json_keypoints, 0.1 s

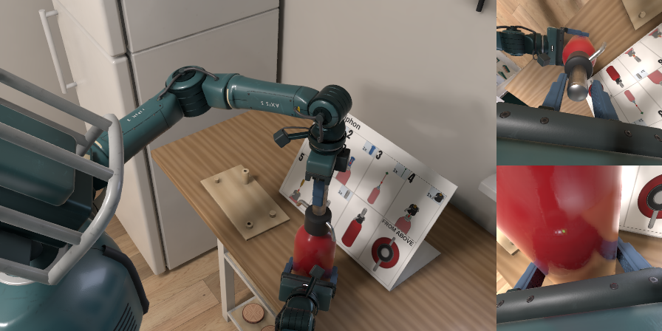R 536 190 64, 47 82 -32, 87 -50 0, 91. L 531 186 320, 0 -2 -100, 55 83 -2, 38. Base. Camera 210 -507 1075, 18 72 -67, 97 -24 0
{"right": {"points": [479.4, 91.3, 102.7, 488.1, 217.5, 64.2, 584.5, 162.0, 64.7]}, "left": {"points": [531.2, 188.6, 440.0, 547.1, 210.3, 319.5, 515.1, 161.9, 320.6]}, "base": [0.0, 0.0, 0.000]}

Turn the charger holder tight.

{"right": {"points": [479.4, 91.5, 103.4, 493.0, 214.7, 64.0, 579.7, 164.9, 65.1]}, "left": {"points": [532.0, 188.4, 440.0, 543.4, 212.4, 319.5, 518.9, 159.7, 320.7]}, "base": [-0.1, 0.2, 0.000]}
